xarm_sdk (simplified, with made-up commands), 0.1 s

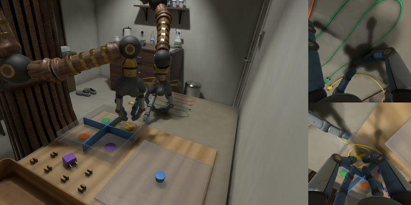R 581 -31 84, -1 0 -100, -9 -100 0, 29, tips 0 -24 179, 24 0 179, 0 24 179, -24 0 179. L 612 202 9, 0 0 -100, 100 1 0, 34, tips 0 27 162, 146 0 157, 0 -27 163, -146 0 157. Base. Camera 950 -591 483, -37 81 -45, 89 44 7
right.set_servo_cartesian([581.4, -31.0, 83.9, 179.8, 0.3, -5.4])
right.set_gripper_position(127)
right.move_thumb(0.0, -24.4, 178.8)
right.move_index(24.4, 0.2, 178.8)
right.move_middle(-0.2, 24.4, 179.0)
right.move_ring(-24.1, -0.2, 179.0)
left.set_servo_cartesian([612.5, 202.0, 8.7, -180.0, 0.3, 90.8])
left.set_gripper_position(147)
left.move_thumb(0.0, 26.8, 162.4)
left.move_index(146.4, 0.4, 157.2)
left.move_middle(0.0, -26.7, 162.9)
left.move_ring(-146.3, 0.1, 157.1)
base.move(0.0, 0.0, 0.0)

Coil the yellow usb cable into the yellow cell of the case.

right.set_servo_cartesian([581.5, -30.9, 83.8, 179.8, 0.3, -5.4])
right.set_gripper_position(129)
right.move_thumb(0.0, -23.8, 178.8)
right.move_index(24.9, 0.0, 179.5)
right.move_middle(-0.3, 24.1, 178.9)
right.move_ring(-24.5, -0.3, 179.1)
left.set_servo_cartesian([612.4, 202.1, 8.7, -180.0, 0.3, 90.8])
left.move_thumb(0.0, 26.2, 162.5)
left.move_index(146.5, 0.4, 157.0)
left.move_middle(0.0, -26.4, 162.5)
left.move_ring(-146.1, -0.4, 157.4)
